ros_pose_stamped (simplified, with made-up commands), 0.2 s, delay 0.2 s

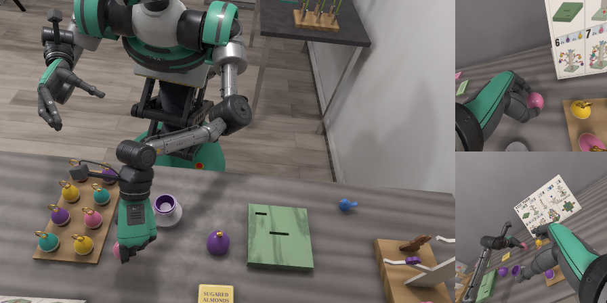R 537 -32 250, 36 87 -33, 93 -37 2, 96, tips 15 -12 123, 21 106 124, 4 106 125, -13 107 122, -28 104 102. L 769 148 87, 13 -24 -96, -87 -50 1, 21, tips 14 -20 124, 15 -68 125, 7 -45 63, -10 -42 56, -22 -42 51. Camera 979 367 750, -63 -7 -77, -21 97 9
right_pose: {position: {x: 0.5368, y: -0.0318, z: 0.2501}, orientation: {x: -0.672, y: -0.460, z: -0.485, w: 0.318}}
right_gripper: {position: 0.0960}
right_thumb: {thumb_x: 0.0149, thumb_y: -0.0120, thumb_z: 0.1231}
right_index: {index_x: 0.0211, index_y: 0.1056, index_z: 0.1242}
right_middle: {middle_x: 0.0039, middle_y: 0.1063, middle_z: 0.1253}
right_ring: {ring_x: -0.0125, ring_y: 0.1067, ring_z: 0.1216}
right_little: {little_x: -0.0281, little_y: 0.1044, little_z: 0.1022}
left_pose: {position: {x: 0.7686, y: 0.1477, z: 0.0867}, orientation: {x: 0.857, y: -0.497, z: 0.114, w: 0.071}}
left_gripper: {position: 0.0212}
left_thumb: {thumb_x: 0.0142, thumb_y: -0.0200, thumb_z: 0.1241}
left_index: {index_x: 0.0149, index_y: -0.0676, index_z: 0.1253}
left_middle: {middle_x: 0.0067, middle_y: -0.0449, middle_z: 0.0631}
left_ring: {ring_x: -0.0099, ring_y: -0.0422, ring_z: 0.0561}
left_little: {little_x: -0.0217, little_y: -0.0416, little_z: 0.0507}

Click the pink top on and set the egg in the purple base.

right_pose: {position: {x: 0.5368, y: -0.0319, z: 0.2499}, orientation: {x: -0.672, y: -0.461, z: -0.485, w: 0.318}}
left_pose: {position: {x: 0.7180, y: 0.1778, z: 0.1183}, orientation: {x: 0.863, y: -0.488, z: 0.115, w: 0.068}}
left_gripper: {position: 0.0070}
left_thumb: {thumb_x: 0.0183, thumb_y: -0.0395, thumb_z: 0.1199}
left_index: {index_x: 0.0180, index_y: -0.0478, index_z: 0.1194}
left_middle: {middle_x: 0.0067, middle_y: -0.0449, middle_z: 0.0630}
left_ring: {ring_x: -0.0100, ring_y: -0.0424, ring_z: 0.0560}
left_little: {little_x: -0.0210, little_y: -0.0409, little_z: 0.0515}
